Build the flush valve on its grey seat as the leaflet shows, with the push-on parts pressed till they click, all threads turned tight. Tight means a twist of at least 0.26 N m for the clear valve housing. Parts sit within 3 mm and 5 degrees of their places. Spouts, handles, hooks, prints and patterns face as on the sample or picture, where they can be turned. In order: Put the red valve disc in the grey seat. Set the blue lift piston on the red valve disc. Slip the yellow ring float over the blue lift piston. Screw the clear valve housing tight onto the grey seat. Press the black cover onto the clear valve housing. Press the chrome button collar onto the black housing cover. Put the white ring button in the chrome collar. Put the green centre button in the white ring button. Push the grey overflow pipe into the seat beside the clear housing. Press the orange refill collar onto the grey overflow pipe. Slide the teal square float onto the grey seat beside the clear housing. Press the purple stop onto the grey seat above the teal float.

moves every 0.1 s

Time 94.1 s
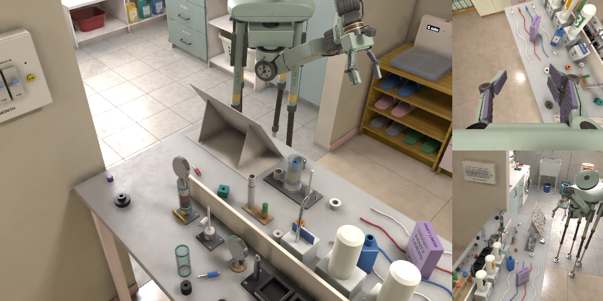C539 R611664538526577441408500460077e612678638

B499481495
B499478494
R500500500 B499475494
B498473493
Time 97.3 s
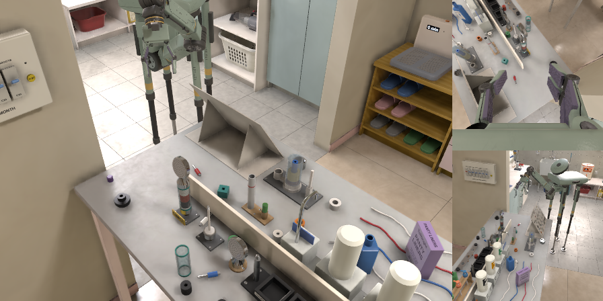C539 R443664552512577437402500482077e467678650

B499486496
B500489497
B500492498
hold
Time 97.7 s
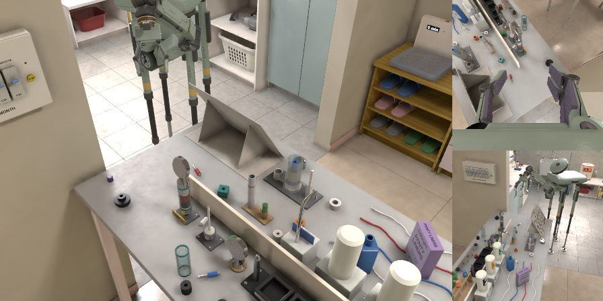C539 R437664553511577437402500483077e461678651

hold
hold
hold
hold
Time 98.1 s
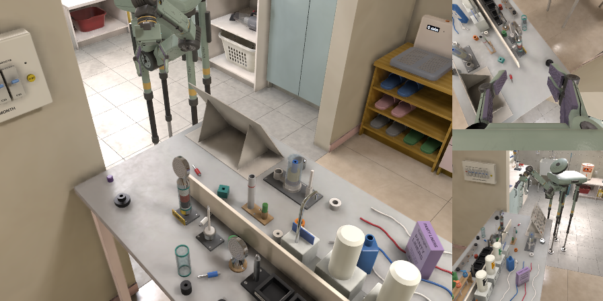C539 R438664553511577437402500483077e461678651

hold
hold
R497504495
R493511490501500500500
R489523482502501499500
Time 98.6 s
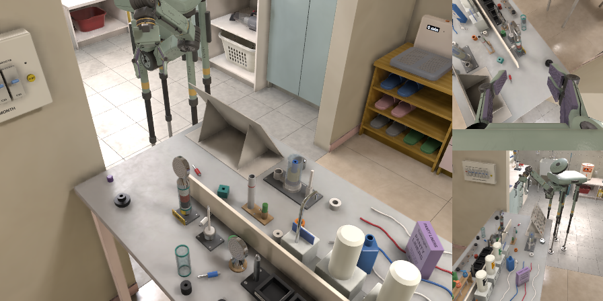C539 R436666551511577437402500483077e460679650

R486532475503502497500
R484537472505502497500
R484538472506502497500
R484538472506503496500
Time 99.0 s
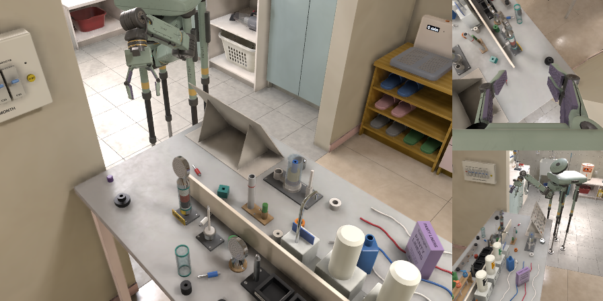C539 R429681540513581443401506486077e454684641

R485539473506503496500
R485539473505503497500
R485540473505504497500
R486540473504504498500
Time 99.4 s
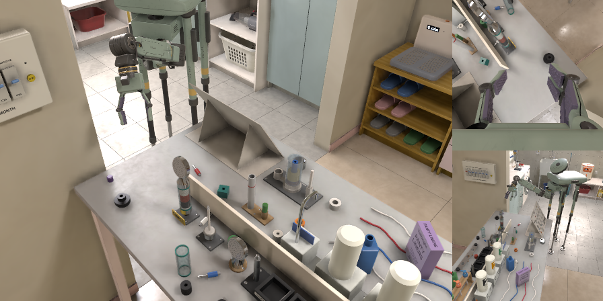C539 R423699528515585449401512492077e444690632

R486540473503504499500
R486541473502504499500
R487540474501503500500
R486541473499503502500
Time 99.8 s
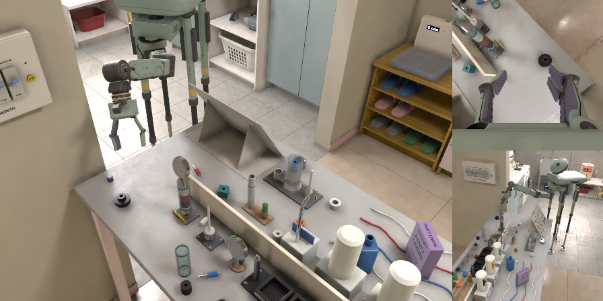C539 R416717516513587452401513498077e433698625

R486541473497504503500
R487542474494504504500
R487541475492503506500
R488537478491503507500
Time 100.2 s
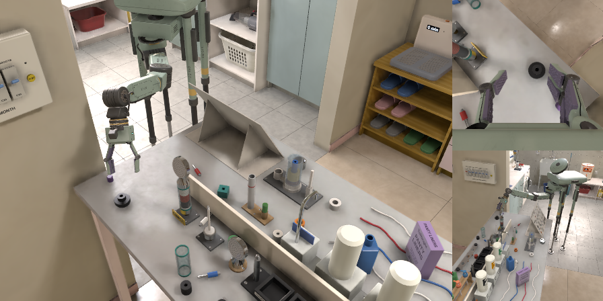C539 R411733506507585447400509502077e431709622

R490533482491502507500
R493523489492501505500
R496514495495501503500
R499506499
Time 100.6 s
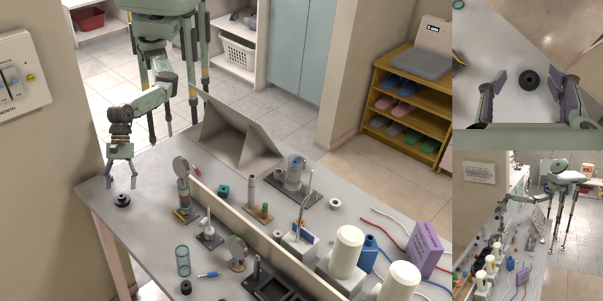C539 R407746500498578438400501504077e436717622

R500502499499500501500
R500500500
hold
hold
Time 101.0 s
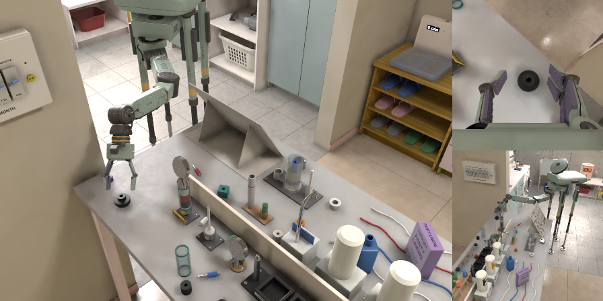C539 R407747500498578437400500504077e437718622

hold
hold
R499507501
R498515501
R498523501e504515499
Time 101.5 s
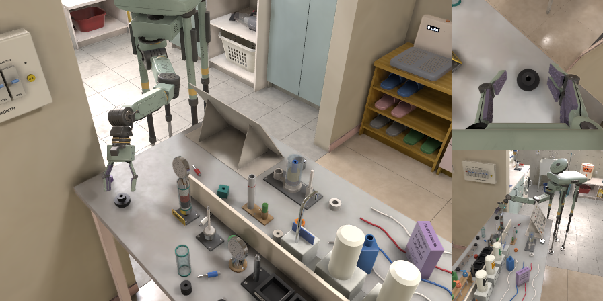C539 R406750500498578437400500504077e438720622

R499526500
R500521500
R500514500
hold
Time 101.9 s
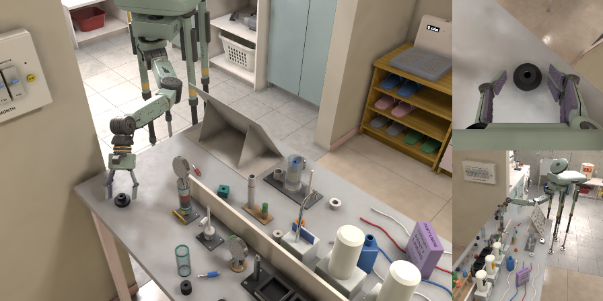C539 R406759500497578437400500504077e440725622

hold
hold
R500500500500500500464
hold
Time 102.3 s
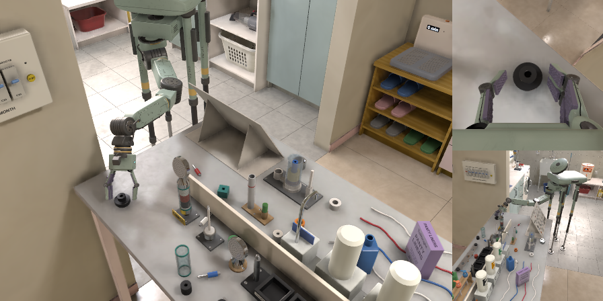C539 R406759500498578437400500504077e440725622

hold
hold
hold
hold
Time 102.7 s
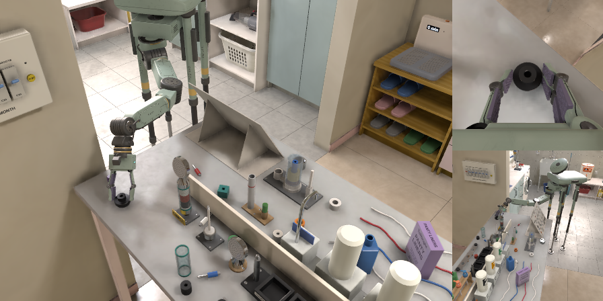C539 R406759500498578437400500504055e440725622

hold
hold
hold
hold
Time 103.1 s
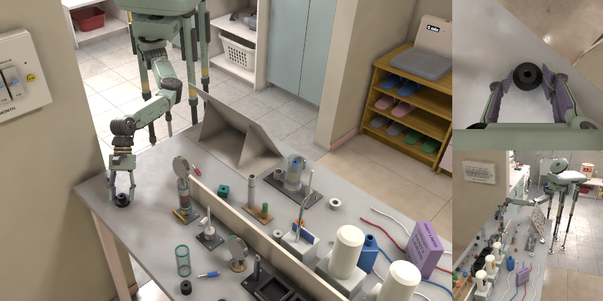C539 R406759500498578437400500504054e440725622

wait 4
R501500500
hold
hold
hold
R500491500
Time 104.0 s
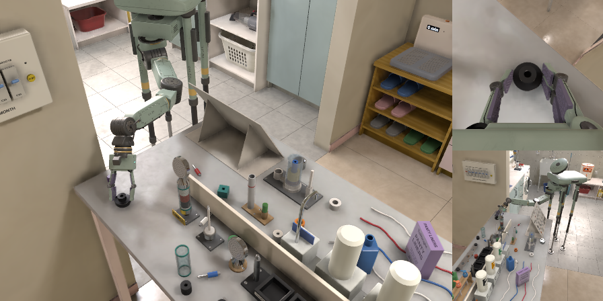C539 R406759500498578437400500504054e440725622

R500480500
R500464501
R501454502
R501446504
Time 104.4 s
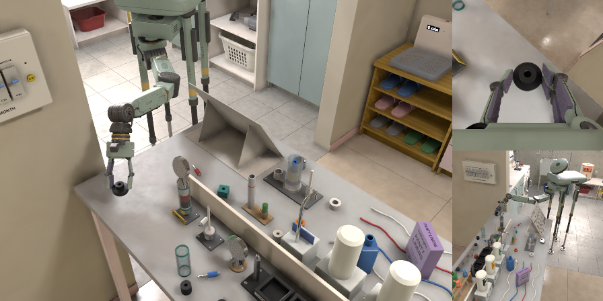C539 R407742500497578437400500504054e438718622

R501446506
R502447507
R502447509500501500500
R502448512
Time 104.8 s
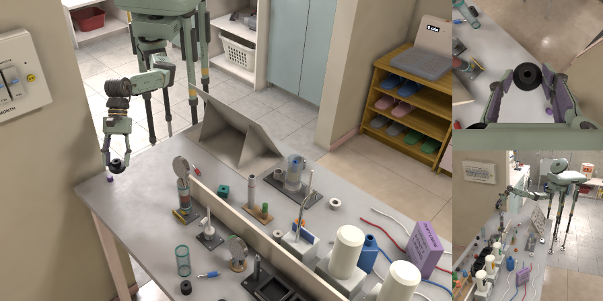C539 R407719504497578437400500505054e434706623

R503448515500501500500
R504451518
R505450521500501500500
R504453524500502500500
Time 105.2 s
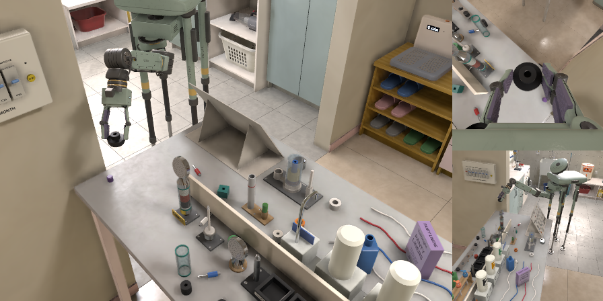C539 R409696513496578437400500506054e433694627

R504454527
R503457530501502500500
R503458533501502500500
R501463537500502500500e516485514
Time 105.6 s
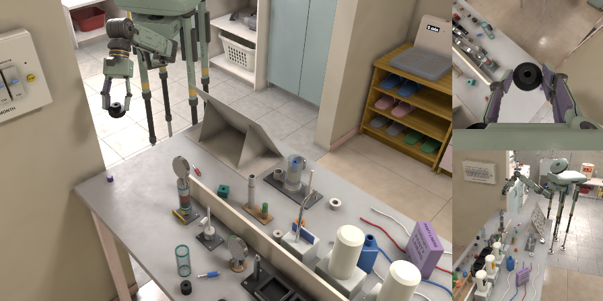C539 R411677527494578437400500509054e437684633

R499465541500503500500e518492512
R497469542501503500500e516495512
R494472545501503500500
R491477548501503500500
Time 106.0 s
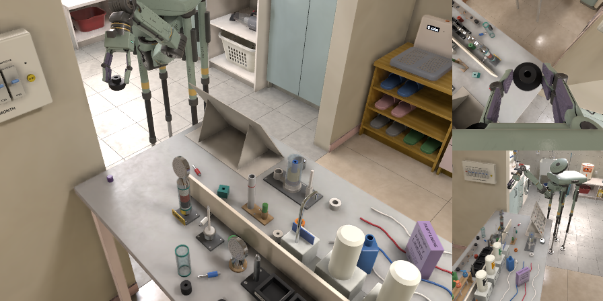C539 R409664546491577437401500514054e446681639

R488482549501503500500
R483486548501504500500
R479490547501504500500
R475494548501504500500
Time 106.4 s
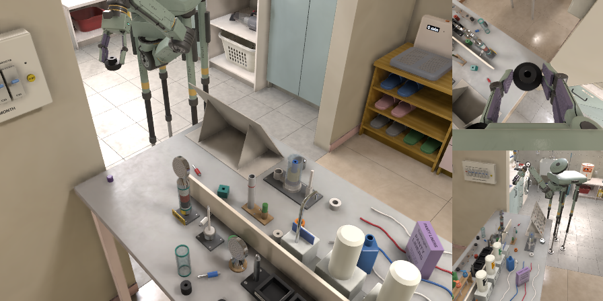C539 R401658567489577438402501519054e453678646

R473499546501503501500
R470503544501503501500
R468506541501504500500
R468508537501503500500
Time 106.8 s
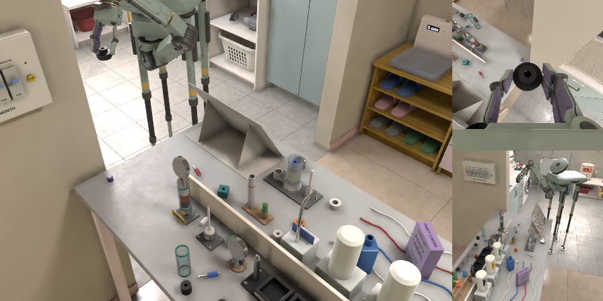C539 R389660587486577438403501524054e456677649

R470510531501503501500
R479510521
R488509511
R494505505
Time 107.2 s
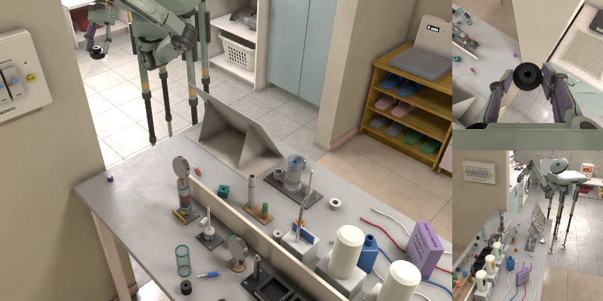C539 R381663595484578439403500525054e456677649

R497502501500501500500
hold
hold
hold
B500502500
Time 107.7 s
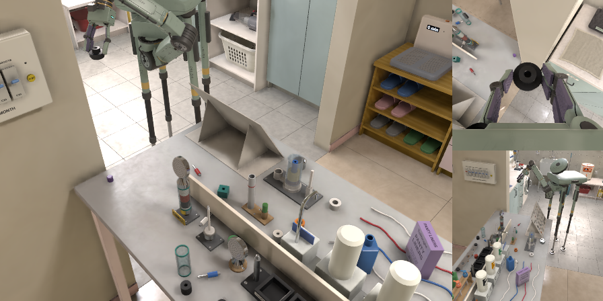C539 R380664595484578439403500526054e455677648

B500504500
R501500500 B499507499
B499510499
B498513498
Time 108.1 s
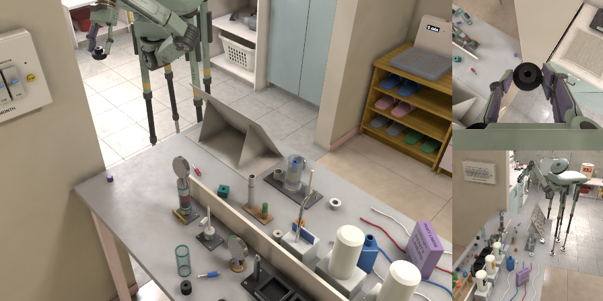C539 R384664594484578439404500526054e458677648

B498516498
B498519498
B498522498
B498524498
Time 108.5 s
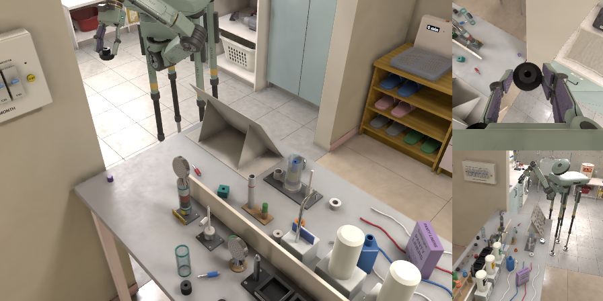C539 R391664593483578439404500527054e465677646

B498526497
B497528497
B497531497
B496533497
